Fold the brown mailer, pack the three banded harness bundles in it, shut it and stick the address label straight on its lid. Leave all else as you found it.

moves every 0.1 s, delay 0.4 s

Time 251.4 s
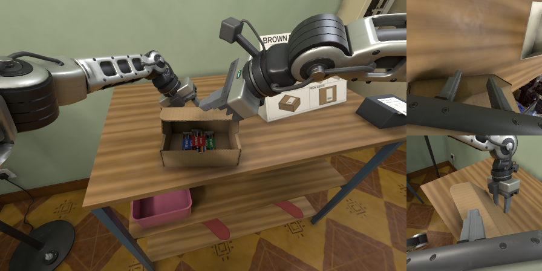C542 R503553333436564542528468591000e606512287 L498590374555583507584445498051e437531307 E500542

R501526498e500512503
R500525500
R499520503
R499515507
R500510510
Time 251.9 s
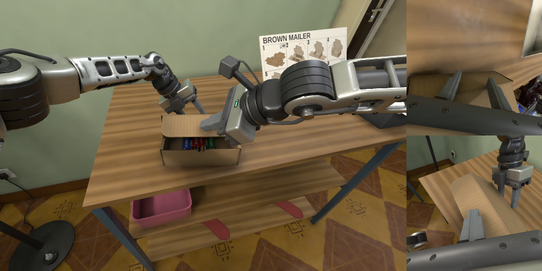C542 R503566331436564542528468591000e607518288 L498590372554584507584445498051e434529307 E500542

R500507510
R500503509
R500502508
R500504506
R500508502
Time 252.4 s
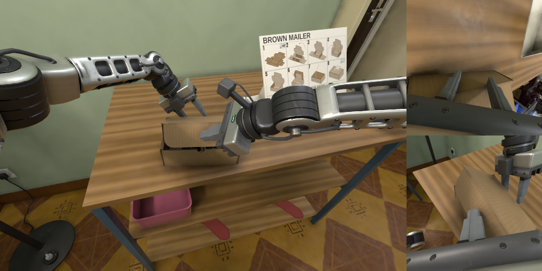C542 R503574333436564542528468591000e606523290 L498590373555584507584445498051e434529307 E500542

R500512500
R500514499
R500515499
R500513499e500507501
R500508500
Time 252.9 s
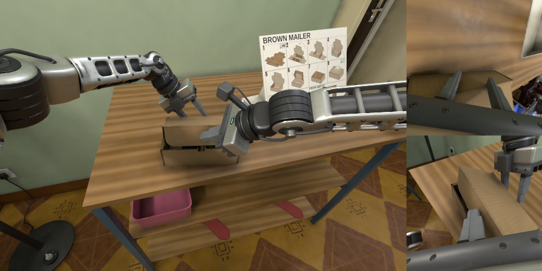C542 R503577334436564542528469591000e605525291 L498590373555583508584445498051e434529307 E500542

hold
hold
hold
R500482493500499500500
R500466487
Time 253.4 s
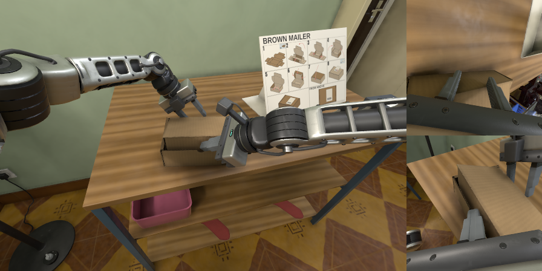C542 R503584333436564542528468591000e605530291 L498590373554583508584445498051e434530307 E500542

R497465500500499500500
R495475516e492478503
R495495520e490489506
R497515515
R499527507
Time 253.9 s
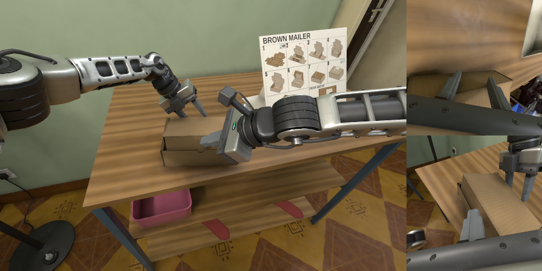C542 R503575330435564541527469591000e607526289 L498590372555583507584445498051e434530307 E500542

R500531500
R501525500
R500516499
R500511499
R500509499
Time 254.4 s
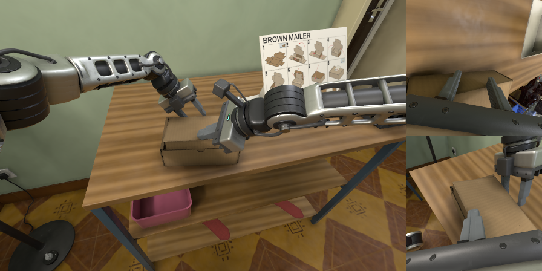C542 R501576336435564540526469592000e603523292 L498590373554584508584446499051e434529307 E500542

R500507499
hold
hold
R504487499e501485498 L499481502500499500500
R508469498499500498500e504469494 L497463502
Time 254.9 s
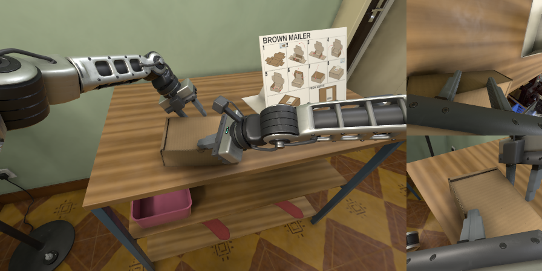C542 R501585336434563541527468591000e603530293 L498590372555584507584445498051e434529307 E500542

R517465497497501495500e508465489 L493458494501501501500
R530476497493503491500e511467484 L488466484501505503500
R543486497490504488500 L476479476503513507500
R551493495489504485511 L464489470505521510500
R555496494487504484500 L457494469505525511500
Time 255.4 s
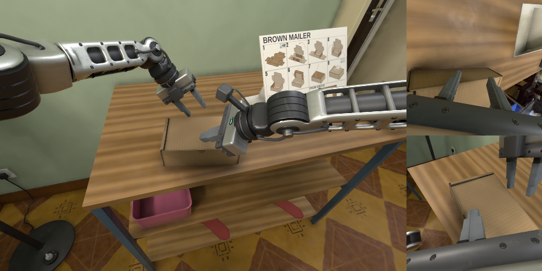C542 R504576336436565541526469591000e604524291 L498579372554584508584446499051e433525306 E500542

R555496494487504483519 L455496469505526511500e472485484
R556495494487504483500 L454497468505526512500
R556495494487505483510 L454496468505526512500
R556495494487505483500e505491489 L454496469505526512500
R557494494487505483525e503491491 L454496470506527512503
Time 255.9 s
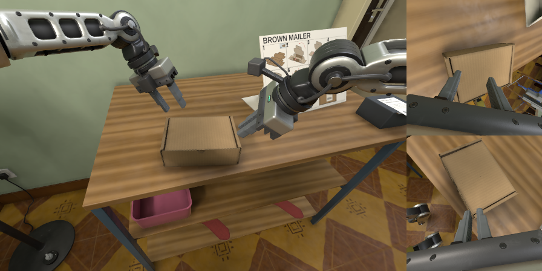C542 R529570333458586529527481594021e613513281 L480570358542591499586460467051e419514300 E500542

R557493494487505483500e502493494 L454495470506527512500
R553494494488505484500e501495496 L454495470505526512503
R533497497492503490500e499497499 L454495470505526512500
R512499499 L457496473505524511500
L473497483503515507500
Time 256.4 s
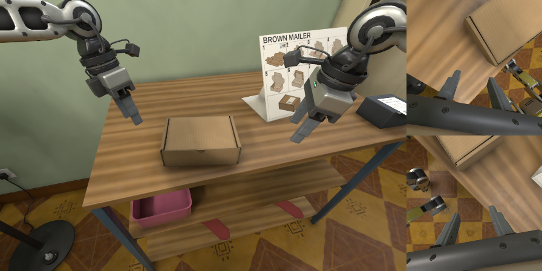C542 R556567330485598511531494595056e617509273 L458568342521598495568482429053e403508288 E500542

hold
L499501500
L500501501499500501500
hold
hold
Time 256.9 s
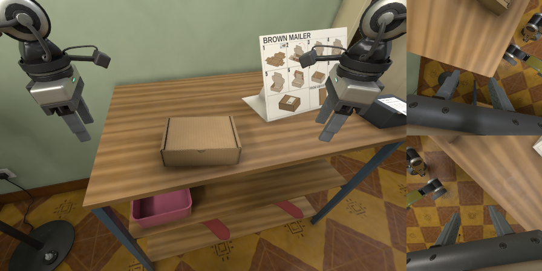C542 R571565328499600500535500594056e617508272 L436565328501600501534500406056e389507273 E500542

B500500499
B500500492
B500500479
B500500463
R501500500 B500500450
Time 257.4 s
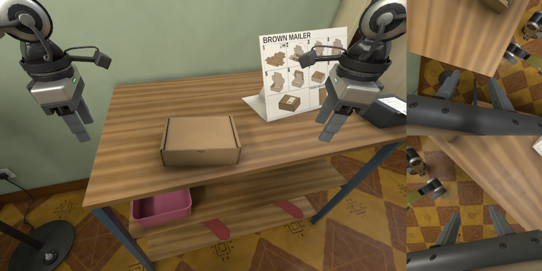C542 R571565328500600500535500594056e617508272 L436566328500600500534500406056e389507273 E500542

L501500501 B500500440
R501500499 B500500433
L501500500 B500500430
B500500431
R500500500 B500500435
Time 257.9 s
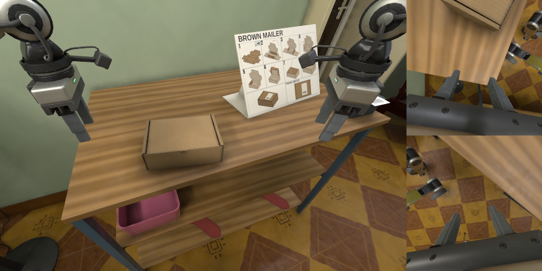C542 R571565328500600500535500594056e616508275 L436566328500600500534500406056e388507271 E500542

B500500442
B500500453
R499500500 B500500466
L499500500 B500500481
R499500501 B503500494
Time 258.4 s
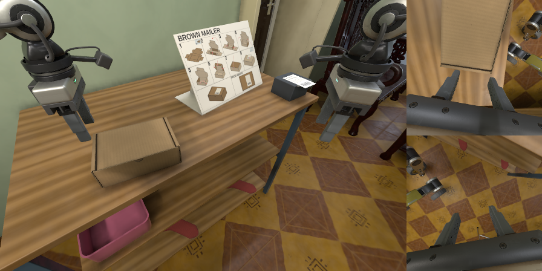C542 R571566328499600500535500594056e616508274 L436566329500600500534500406056e389507271 E500542

R499500501 L498500499 B514500501
B530500501
B544500500
B551500499
B550500500
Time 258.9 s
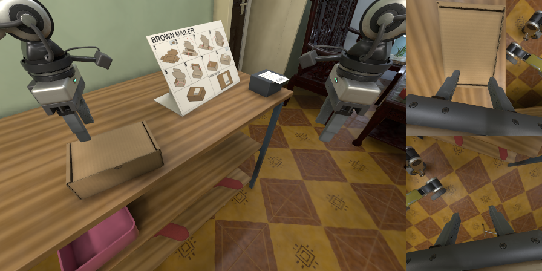C542 R571565328499600500535500594056e617508272 L436565329500600500534500406056e390507274 E500542

B543500500
B530500500
B514500500
B502500507
B497500521
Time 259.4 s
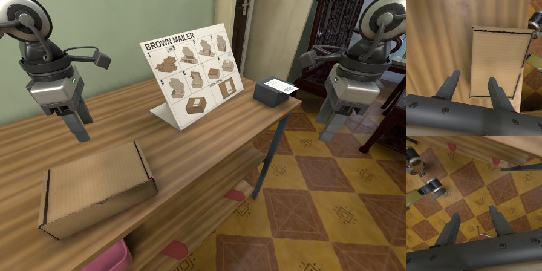C542 R571566328500600500535500594056e617508269 L436566328500600500534500406056e389507271 E500542

R499499500 B498500539
R498500501 B500500553
L499500500 B501500561
L499500499 B501500564
R500500500 B500500561
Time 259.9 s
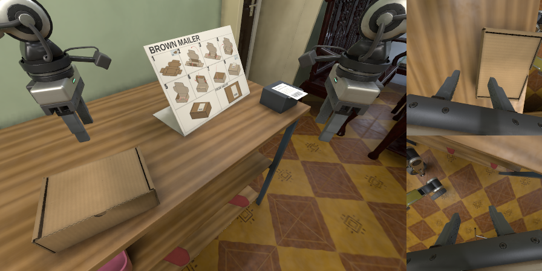C542 R571566328499600500535500594056e617508272 L436565328500600500534500406056e389507274 E500542

B500500552
B500500539
R501500500 L501500501 B500500522
hold
R502500499
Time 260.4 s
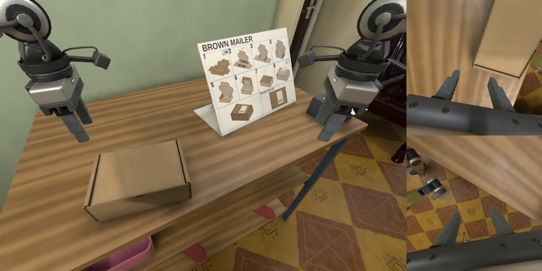C542 R571566328500600500535500594056e617508272 L436566328500600500534500406056e389507273 E500542

L501500500
R500500500
hold
hold
hold
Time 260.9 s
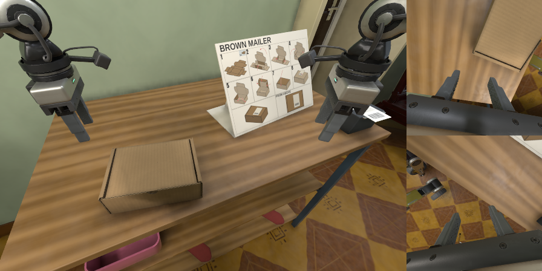C542 R571566328500600500535500594056e617508272 L436566328500600500534500406056e389507273 E500542

R522502508508495500500
R544504516515490500500 L499500500
R553505518518488500500
R551504519518488500495
R550504519518489500500
R551504519518489499500
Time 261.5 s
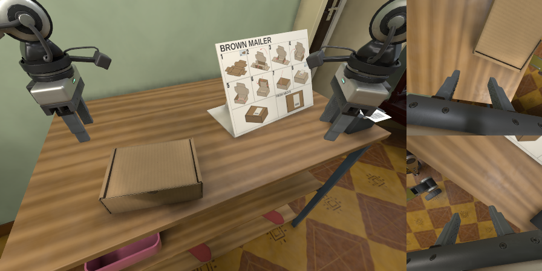C542 R578566330499600508530492595056e619509270 L436566328500600500534500406056e390507273 E500542

R551503519518488499500
R550503518518488500494
R550503518519488500500
R550503518519488500500
R549502518518489500500
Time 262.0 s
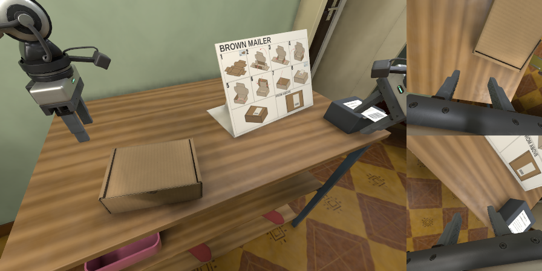C542 R606568341494591540508460591051e630523251 L436566328500600500534500406056e389507273 E500542

R549502517518489499494
R545503516518488499500
R540506515518489499495
R528516514516493501500
R516523512514497502500
